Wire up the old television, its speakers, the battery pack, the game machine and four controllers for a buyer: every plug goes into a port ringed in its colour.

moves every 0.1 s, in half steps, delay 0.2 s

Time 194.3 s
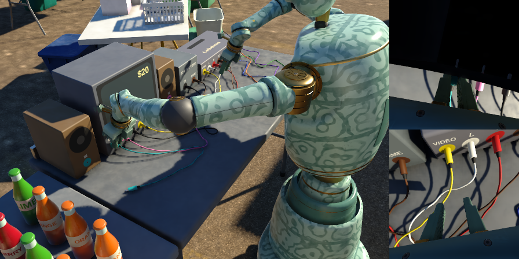C536 R522683614468593520554500584032e603607628 L420690492469593522559500581012e484618428

L504498500500500500521
hold
hold
hold
L506486492
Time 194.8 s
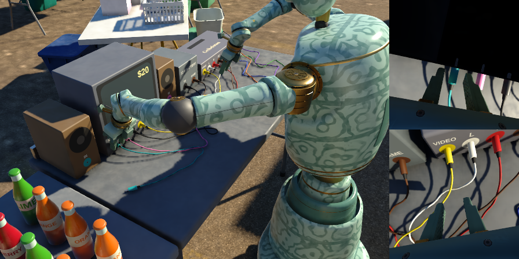C536 R522683614468593520554500584032e603607628 L420690492469593522559500581033e484618428

L520466483
L528458474500494500500
L530470466501482498500
L527484458499472497500
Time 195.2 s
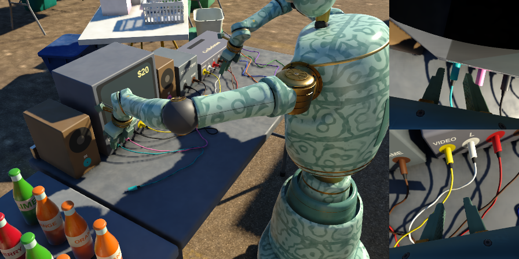C536 R522683614468593520554500584032e603607628 L423686490469593522558500581033e486615422

L526494451499466497500
L527500449498462499500
L528500447500462500500e519492465
L528500447501464498500
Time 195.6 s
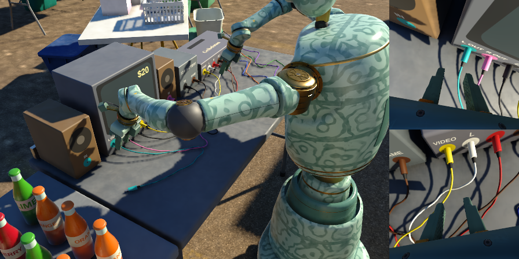C536 R522683614468593520554500584032e603607628 L428683481466593515540500591033e490614414

L528502447501464498500
L530502448498462499500
L530502448498462499500
L528500447499464497500
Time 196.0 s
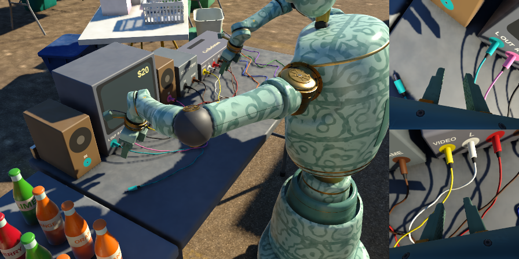C536 R522683613468593520554500584032e603607628 L434683468462593504511500599033e495614407

L528502447499464497500
L530500448498462499500
L530500448498462499500
L529500450500464500500
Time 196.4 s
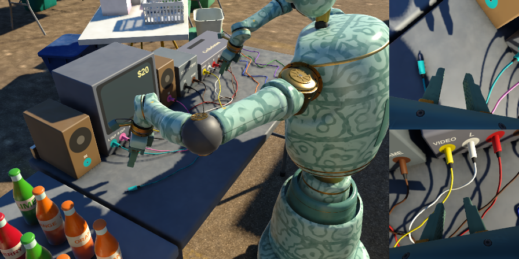C536 R522683614468593520554500584032e603607628 L440683457463593494485500599033e499615401

L526502452501468498500
L519502465498476499500
L510500485498488499500
L504500497
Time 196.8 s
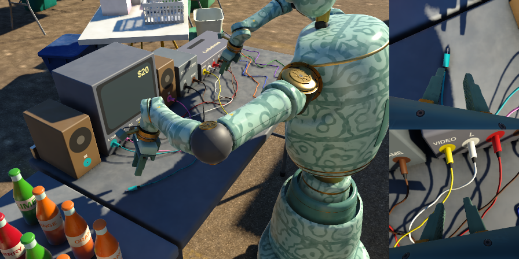C536 R522683613468593520554500584032e603607628 L445683448465593486463500593033e504617396

hold
hold
L492520494500500500496
L482542491500500500494
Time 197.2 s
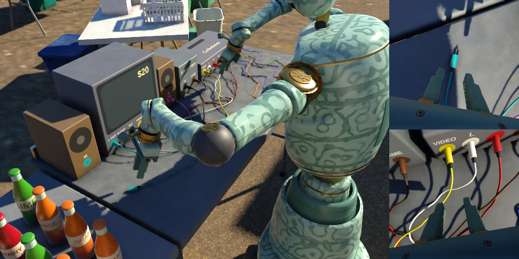C536 R522683614468593520554500584032e603607628 L445684447466593485461500592033e504617396

L478556489
L480556490
L484548492
L488536492
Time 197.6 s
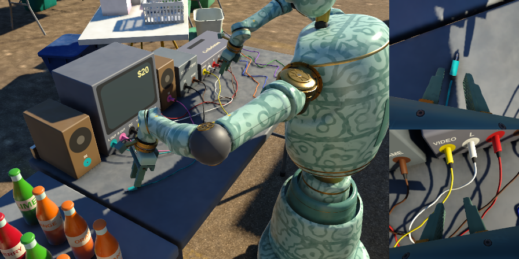C536 R522683614468593520554500584032e603607628 L441694446466593485461501592033e501618399

L495520496
hold
L499506497500500500474
hold
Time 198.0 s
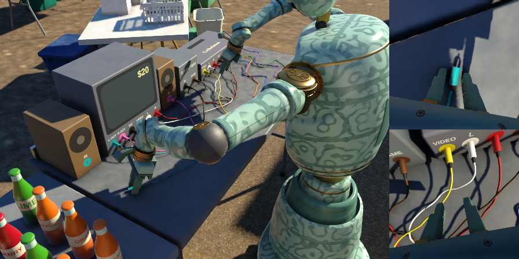C536 R523683614468593520554500584032e603607628 L440698445466593485462500592027e500619400

L496506503502500501500
hold
L499492502
L499464502
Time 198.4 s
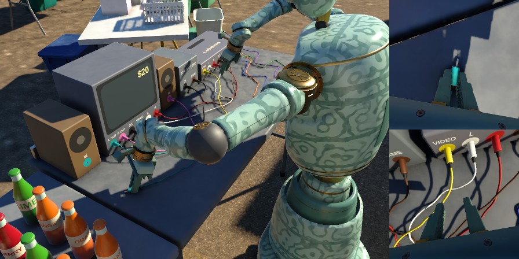C536 R523683613468593520554500584032e603607628 L440698445466593485461501592012e500619400

L494442504502502501500
L488438507500506500500
L480454510500514500500
L476472513500526500500
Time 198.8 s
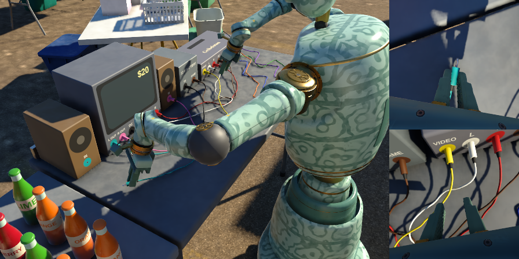C536 R522683614468593520554500584032e603607628 L438688446465593487464500593012e501617398

L476484513499534502500
L475490515501536503500
L470492516501536503500
L467496517502536501500
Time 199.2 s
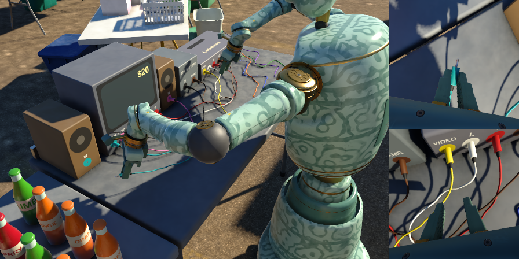C536 R522683614468593520554500584032e603607628 L433685448463593494484500599012e501617399

L466496519500536500500
L469498518499536502500
L469496518501536503500
L469496518501536503500
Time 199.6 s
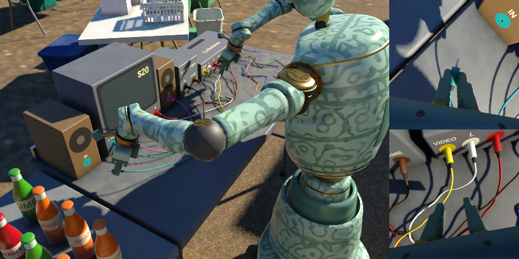C536 R522683614468593520554500584032e603607628 L426685452463593503510500600012e499617401

L469496518502536501500
L469498518502536501500
L469500518499536502500e481498526
L469500518499536502500e479498530
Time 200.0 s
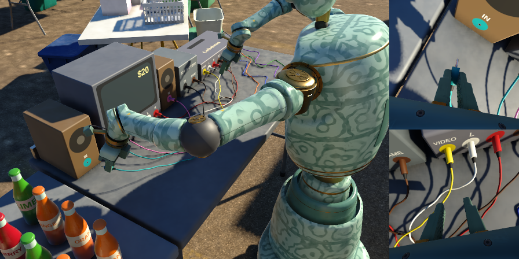C536 R522683614468593520554500584032e603607628 L419685457466593515538499593012e496617405

L469502518499532502500e481500531
L469510518499528502500
L466518519501518503500
L465526521
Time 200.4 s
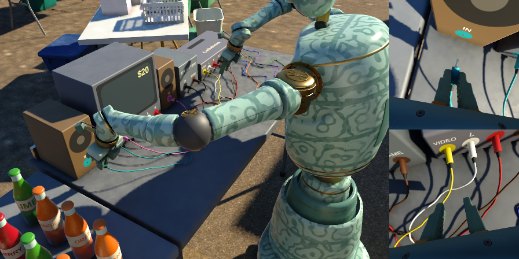C536 R522683614468593520554500584032e603607628 L413686460469593521556500583012e491617412

L472522515500502500500
L487510509
hold
hold
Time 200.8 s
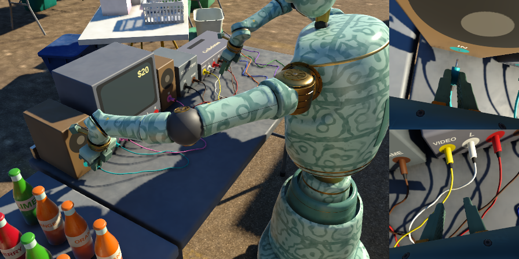C536 R522683614468593520554500584032e603607628 L408690464470593522559500581012e487620419

hold
L501500498
L500500500
L494500504
L488502507499500502500
L483502512
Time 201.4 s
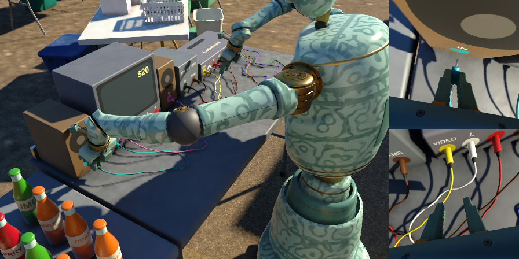C536 R522683614468593520554500584032e603607628 L408690464470593522559500581012e487620420

L480500513
L480498513
L480498513
L477498515
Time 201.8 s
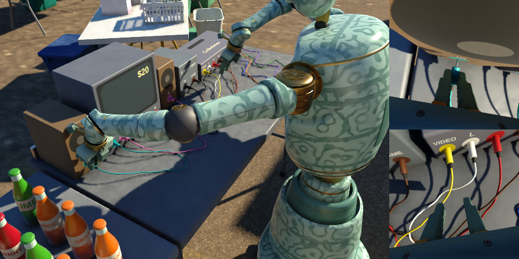C536 R522683614468593520554500584032e603607628 L404691466470593522559500581012e485622425

L476500517
L480500514
hold
hold
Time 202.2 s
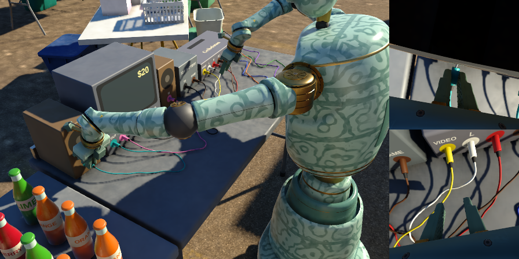C536 R523683613468593520554500584032e602607628 L402690467471594521559500581012e484623430

hold
L494500504
L498498499
L501498498
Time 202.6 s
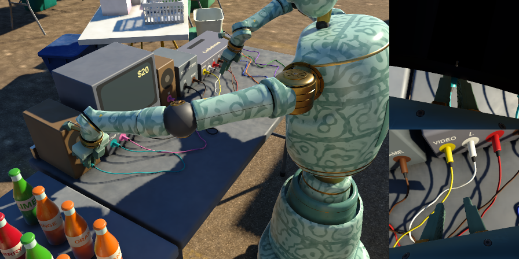C536 R523683613468593520554500584032e603607628 L402690467471593521559501581012e484622430

L500498500503500504513
L499498502502500501500
hold
hold
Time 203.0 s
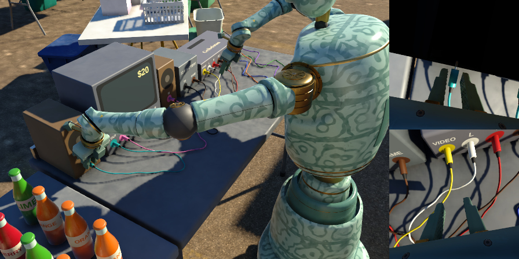C536 R522683614468593520554500584032e603607628 L402690468470593522559500581025e484622428

hold
hold
hold
hold
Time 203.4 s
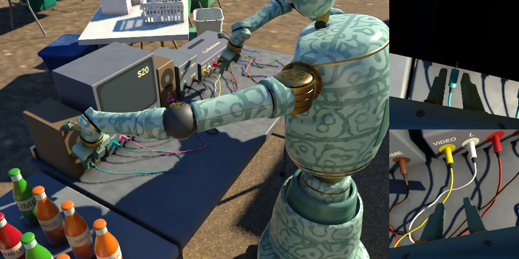C536 R522683614468593520554500584032e603607628 L402690467470593522559500581025e484622428

hold
hold
L503498499
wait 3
L507502499
L513504497500500500476
L511502496
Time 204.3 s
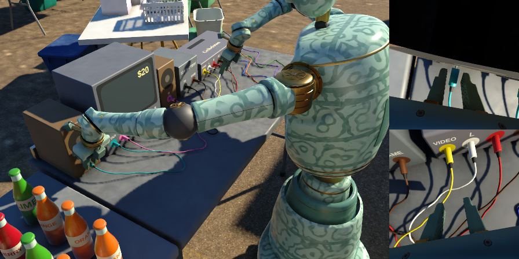C536 R522683614468593520554500584032e603607628 L402690467470593522559500581025e485622427

hold
hold
L502500501500500500500
L498500504
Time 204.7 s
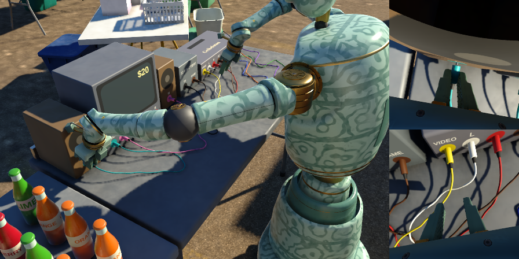C536 R522683614468593520554500584032e603607628 L403691467469593522559500581012e485622425

L492500507
L487500509
L483500512
hold
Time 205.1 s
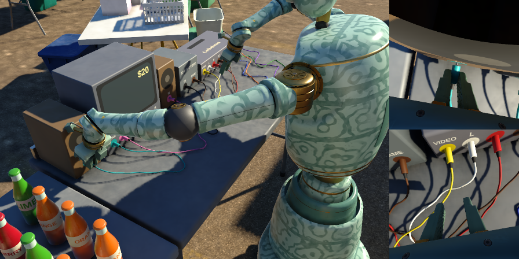C536 R523683613468593520554500584032e602607628 L403691467470593521559500581012e485622427

L486500511
hold
hold
L493498505
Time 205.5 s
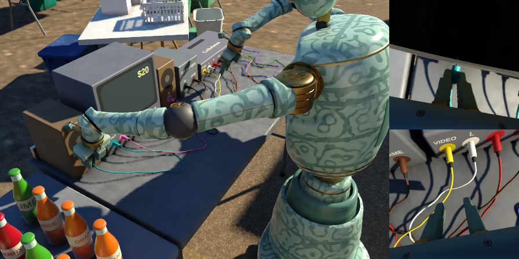C536 R523683613468593520554500584032e603607628 L403691467471593521559500581012e484623429

L496496503
L489494508
L481494515
L479494516
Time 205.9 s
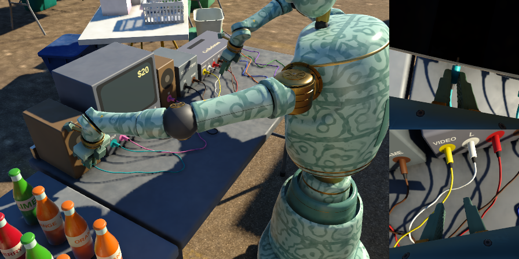C536 R522683613468593520554500584032e603607628 L403690467471593521559500581012e484623429

hold
hold
L493496505e504490487
L501498498
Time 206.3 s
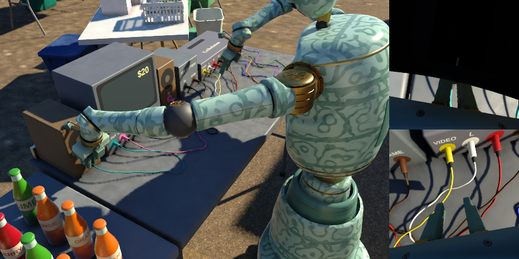C536 R523683613468593520554500584032e603607628 L402690468472594520559500581012e483623431

L504498497
hold
hold
L502498501502500501521
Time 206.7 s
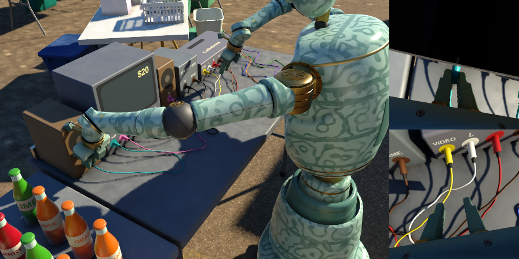C536 R522683614468593520554500584032e603607628 L402691468470593521559500581012e484622428

hold
hold
hold
R501498498 L503494499
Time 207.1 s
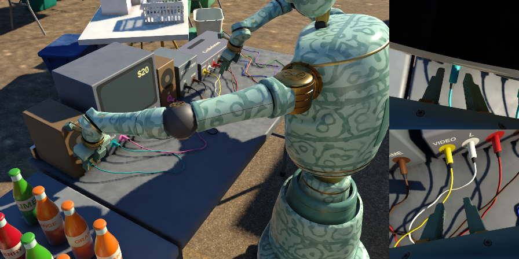C536 R522683614468593520554500584032e603607628 L403690467470593522559500581033e484622427

R506488496 L515472492
R512474493 L534448481
R521456488 L557434466
R525448485 L574432454
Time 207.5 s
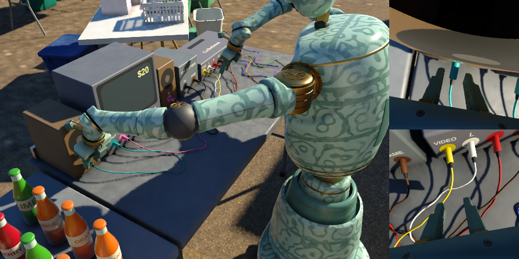C536 R524680613468593520554500584032e604605628 L407684465469593522558500581033e486619421

R526446484 L583436449
R523450485 L583440449
R517462488 L570450457
R512476493 L552464467
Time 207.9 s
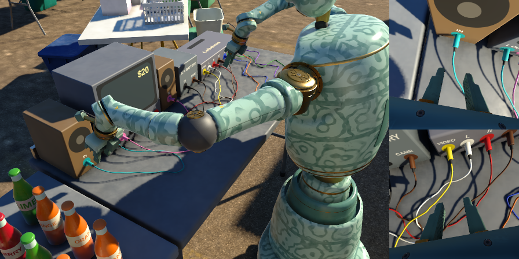C536 R528669609468592520554500584032e609600628 L423671454468592522558501581033e498615402

R505488498 L528482483
R503496499
L503498499
hold
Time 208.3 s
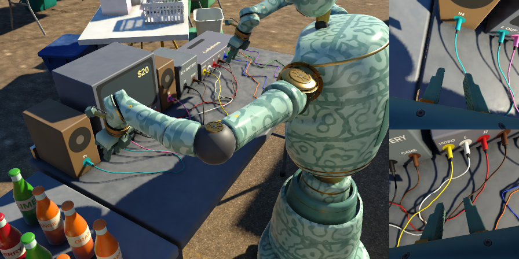C536 R530667609468593520554500584032e610599628 L428667451469592522558500581033e504615396

hold
hold
hold
hold
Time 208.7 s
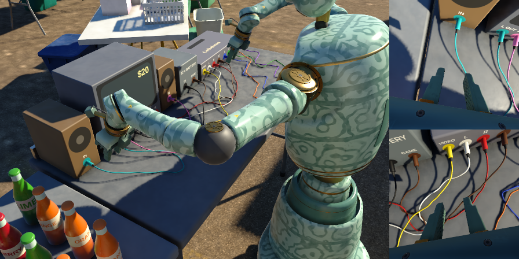C536 R530667609468593520554500584032e610599628 L428667451469593522558500581033e504615396

hold
hold
hold
hold
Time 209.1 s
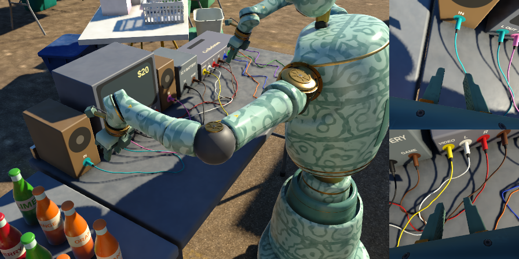C536 R530667609468593520554500584032e610599628 L428667451469593522558500581033e504615396

done
